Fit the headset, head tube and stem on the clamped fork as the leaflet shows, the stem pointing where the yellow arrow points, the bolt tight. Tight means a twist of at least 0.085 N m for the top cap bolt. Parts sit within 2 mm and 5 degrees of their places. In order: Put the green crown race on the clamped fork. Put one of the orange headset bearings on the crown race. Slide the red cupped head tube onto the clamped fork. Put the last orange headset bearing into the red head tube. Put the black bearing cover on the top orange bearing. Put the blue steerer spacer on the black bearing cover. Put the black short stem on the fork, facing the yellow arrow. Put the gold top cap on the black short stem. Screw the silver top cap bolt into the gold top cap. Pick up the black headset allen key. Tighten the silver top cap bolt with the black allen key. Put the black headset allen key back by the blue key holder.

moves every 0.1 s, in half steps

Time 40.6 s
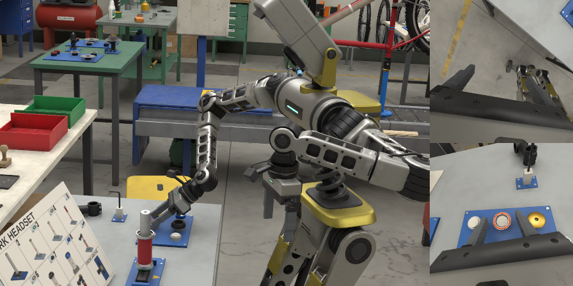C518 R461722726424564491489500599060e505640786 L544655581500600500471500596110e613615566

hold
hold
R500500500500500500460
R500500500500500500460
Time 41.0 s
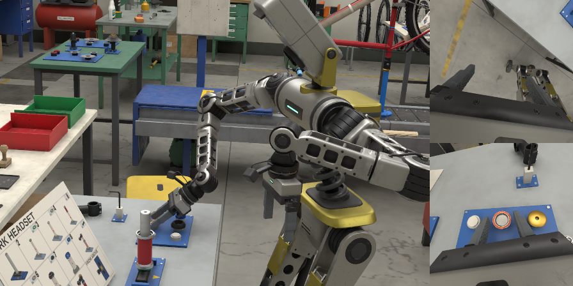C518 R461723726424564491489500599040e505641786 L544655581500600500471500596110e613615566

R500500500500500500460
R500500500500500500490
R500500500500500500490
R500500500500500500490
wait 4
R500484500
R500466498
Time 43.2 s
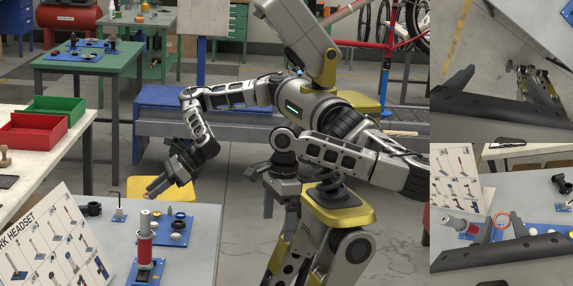C518 R461678681425565483478500598040e489630761 L544655581500600500471500596110e612615566

R500436413500494502500
R501444409500494502500
R501460403500494500500
R500476401498494500500
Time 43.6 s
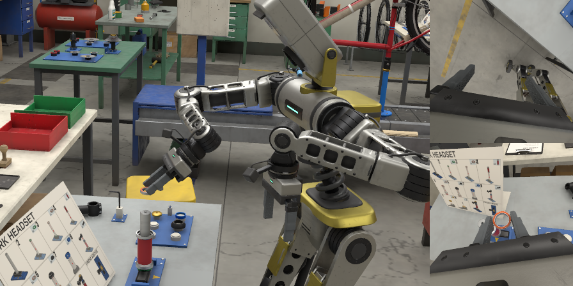C518 R461668661426564481475500597040e486626744 L544655581500600500471500596110e612615566

R500500413498494500500
R501518431
R500532460500496502500
R501536482
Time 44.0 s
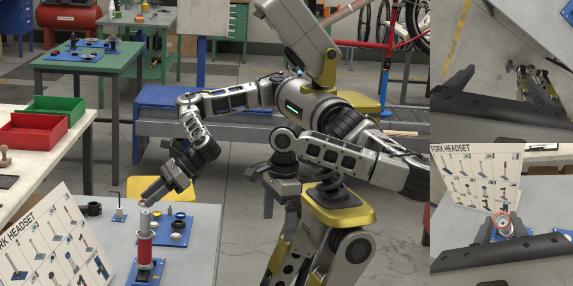C518 R461672648426564478472500596040e488628731 L544655581500600500471500596110e612615566

R500524498
hold
hold
R500500500
R500502500
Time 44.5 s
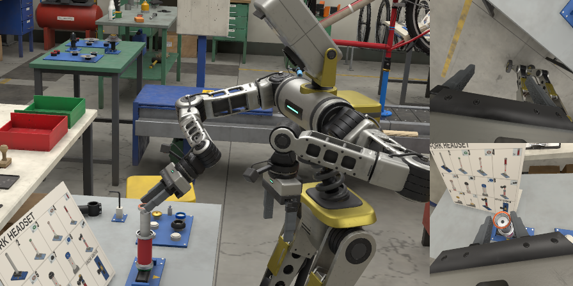C518 R461674648426564478472500596040e488630730 L544655581500600500471500596110e612615566

R500508500
R500514498
R500518498
R500522500
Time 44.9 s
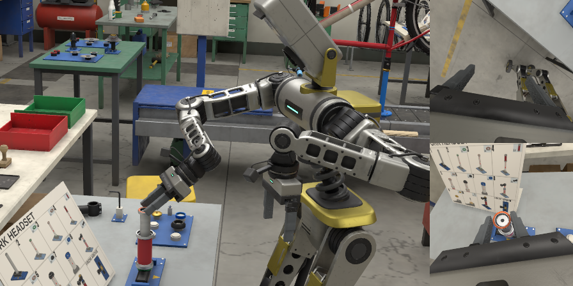C518 R461677648426564478472500596040e488631730 L544655581500600500471500596110e612615566

R500536502
R500550500e507520495
R500554500e507520493
R500550500
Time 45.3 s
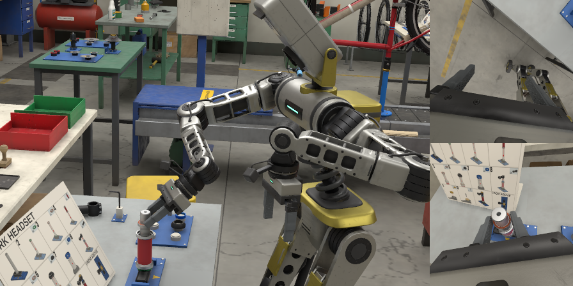C518 R461688648426564478472500596040e490635729 L544655581500600500471500596110e612615566

R500540500
R500526500
R500514500
hold
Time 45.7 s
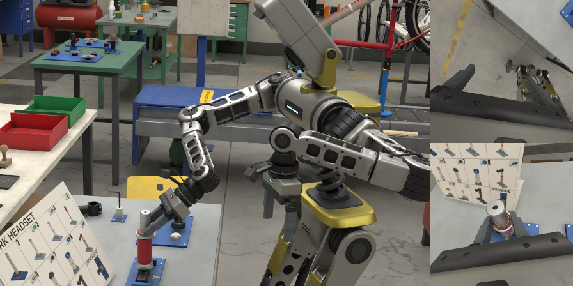C518 R461692648426564478472500596040e491638729 L544655581500600500471500596110e612615566

R500502500500500498500
hold
hold
R500502500500500500518
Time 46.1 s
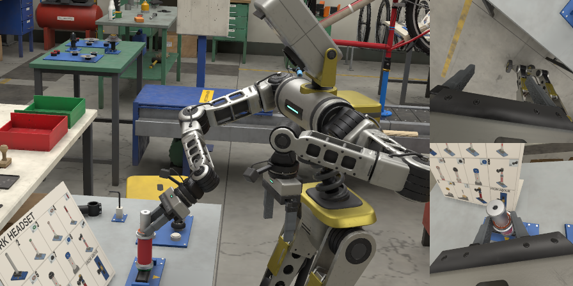C518 R461692648426564478472500596040e491638729 L544655581500600500471500596110e612615566

hold
hold
hold
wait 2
R521492507
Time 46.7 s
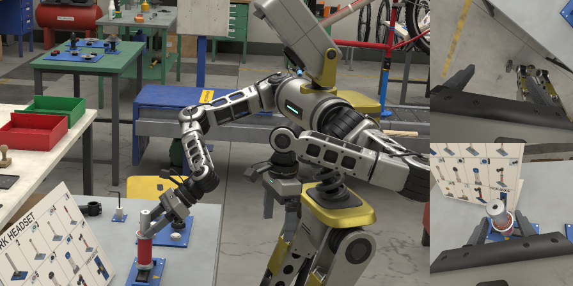C518 R462692648426564478472500596058e491638729 L544655581500600500471500596110e612615566

R546486518
R565488537500504500500
R572498558500508500500
R566514578500512498500
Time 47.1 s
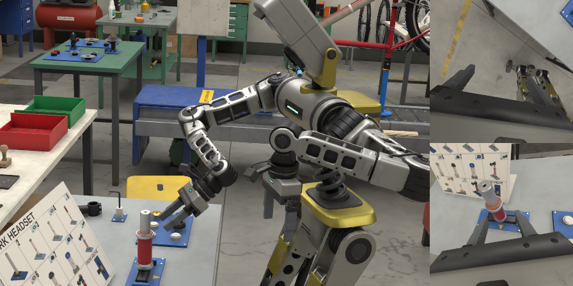C518 R476691658426564480475500597058e491639733 L544655581500600500471500596110e612615566

R558528592500514498503
R547534601500514500500
R538534605500514500500
R525534609502516500500
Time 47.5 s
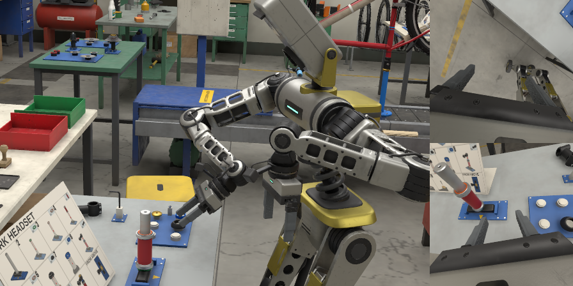C518 R485697679424564488485501599061e492644745 L544655581500600500471500596110e612615566

R512536611502516500500
R498534611500516500500e513496581
R490534612500516500500
R484532611502514500500
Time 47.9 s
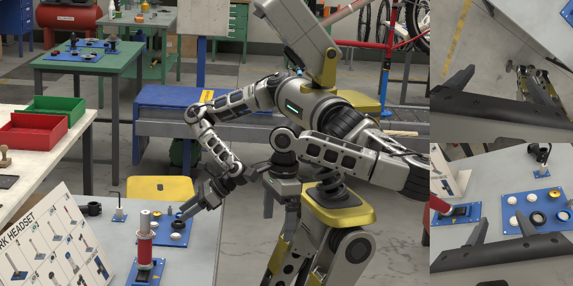C518 R484705703423564497496500600061e495644763 L544655581500600500471500596110e613615566

R484534609502514500503
R486530601500514500500
R488528585500512500500
R491530555
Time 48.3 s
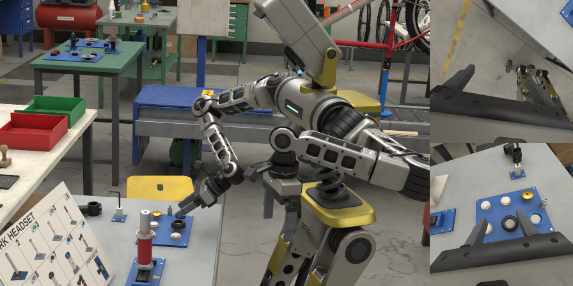C518 R481711723423564504505500600064e501641779 L544655581500600500471500596110e613615566

R496534528500504500500
R498524512
hold
hold
hold
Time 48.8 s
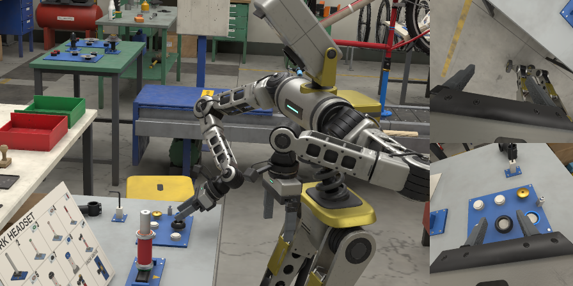C518 R481715725423564504506500600064e502642781 L544655581500600500471500596110e613615566

R500516498
R500534498e497514483
R500542500
R498536500
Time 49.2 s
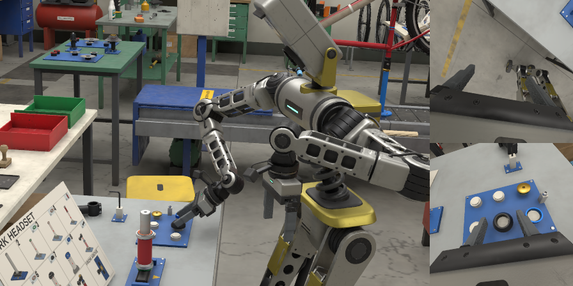C518 R481721725423564505506500600064e502645778 L544655581500600500471500596110e613615566

R500522500
hold
hold
R500498500500500500460
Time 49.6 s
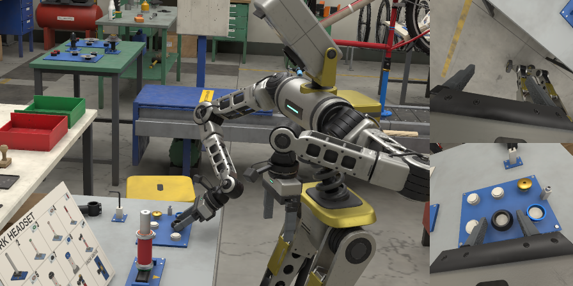C518 R481723725423564505506500600064e502646777 L544655581500600500471500596110e613615566

R500500500500500500460
R500500500500500500460
R500500500500500500490
R500500500500500500490
R500500500500500500490
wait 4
R500484500
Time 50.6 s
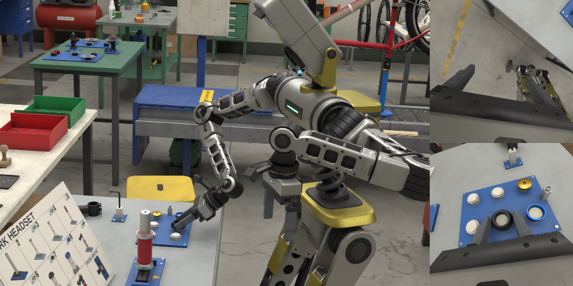C518 R481723725423564505506500600047e502646778 L544655581500600500471500596110e613615566

R499468496
R495454481500498500500
R490446460500494500500
R484438439500492500500
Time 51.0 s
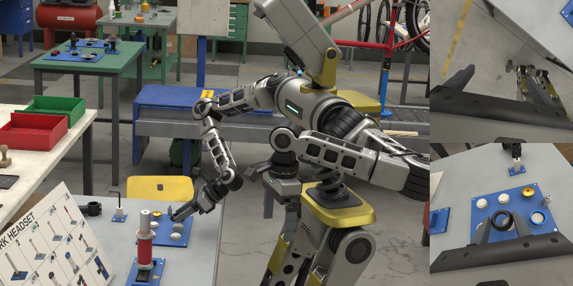C518 R480714721424564503504500600047e501643778 L544655581500600500471500596110e613615566

R480432424500490500500
R479430418500488500500e465474452
R479430420500488500500
R479430420500490500500
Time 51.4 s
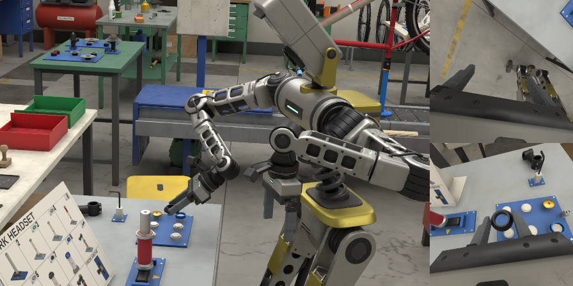C518 R475700704424564497496500600047e494638769 L544655581500600500471500596110e613615566

R479430420500490500500
R479430418500488500500
R479430418500488500500
R479428420500490500500
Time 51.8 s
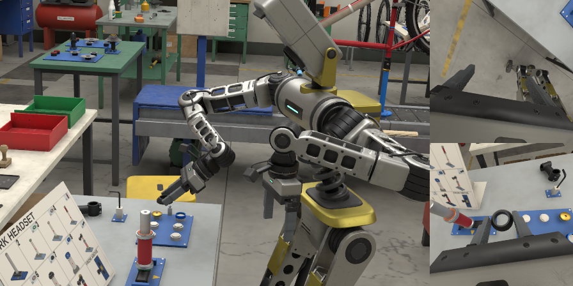C518 R471685687424565491488500599047e489632757 L544655581500600500471500596110e613615566

R479430420498490500500
R479436416498488502500
R478442411500488502500
R475458405500488500500
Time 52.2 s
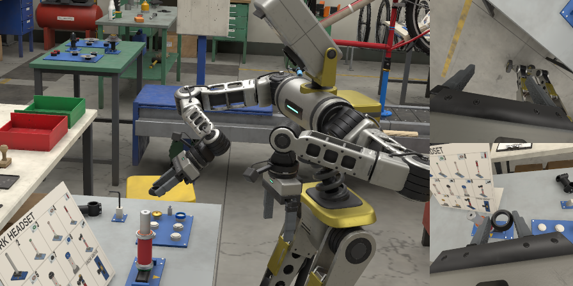C518 R466671669425564485480500598047e486625745 L544655581500600500471500596110e613615566

R475478403500488500500
R480500414498488502500
R483518430498490502500
R490532460
